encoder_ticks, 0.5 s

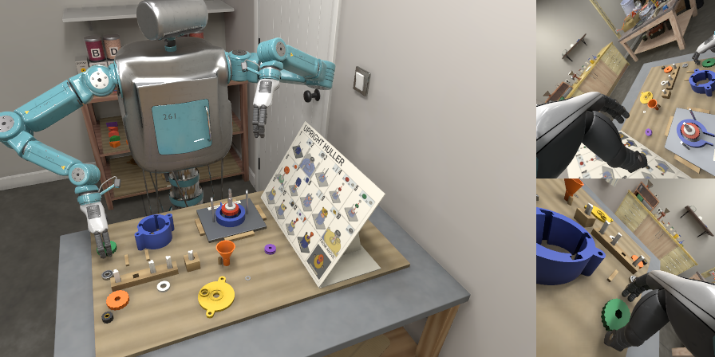R joints 30 72 -56 123 24 -54 65, 418 -322 38, 0 -1 -100, 100 -1 0, 68, tips 15 6 124, 23 88 125, 6 89 125. L joints 92 54 -56 124 81 -87 37, 439 180 358, 0 0 -100, -87 50 0, 68, tips 15 -5 124, 23 -88 126, 7 -88 125. Torso joints 323. Base. Camera 1429 -210 881, -77 32 -55, 38 93 1
2393,2865,1408,3442,2317,1431,2788,68,15,6,124,23,88,125,6,89,125,3093,2668,1411,3463,2975,1053,2475,68,15,-5,124,23,-88,126,7,-88,125,323,0,0,2048

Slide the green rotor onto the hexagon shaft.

2406,2860,1377,3427,2299,1446,2802,64,15,7,124,23,85,125,6,86,125,3091,2668,1410,3463,2973,1054,2474,68,15,-5,124,23,-88,126,7,-87,125,324,0,0,2048
